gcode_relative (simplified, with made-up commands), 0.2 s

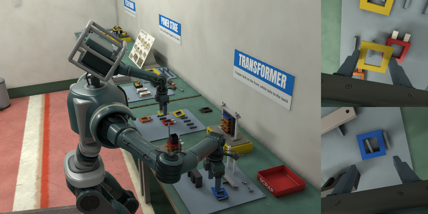R 420 -364 877, 0 0 -100, -16 -99 0, 76. L 467 376 869, 0 1 -100, 0 -100 -1, 61. Base. Camera -149 -1358 1776, 29 85 -43, 94 -34 -4

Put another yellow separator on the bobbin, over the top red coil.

T2 G91 G1 X1.5 Y-44.3 Z13.3 A0.0 B0.0 C0.0 S50.4
